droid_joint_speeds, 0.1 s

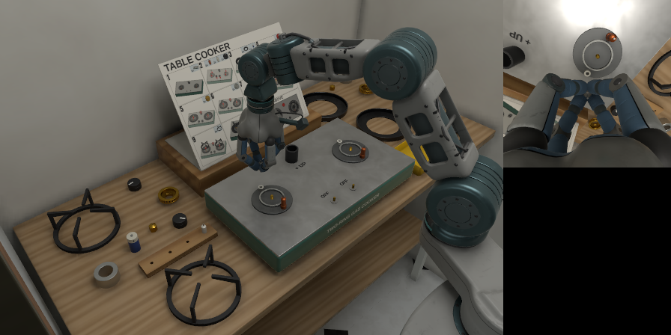R joints 23 -38 31 82 0 68 -60, 641 47 169, 0 0 -100, 26 97 0, 5, tips 0 -12 155, 12 0 156, 0 12 156, -12 0 156. Torso joints 587. Base. Camera 24 579 832, 60 -49 -64, -64 -76 -2

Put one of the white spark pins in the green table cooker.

[0.02, -0.02, 0.06, 0.07, 0.00, -0.13, 0.00, 1.00, 0.000, 0.000, 0.000, 0.000, 0.000, 0.000, 0.000, 0.000, 0.000, 0.000, 0.000, 0.000, 0.000, 0.000, 0.000, 0.00]
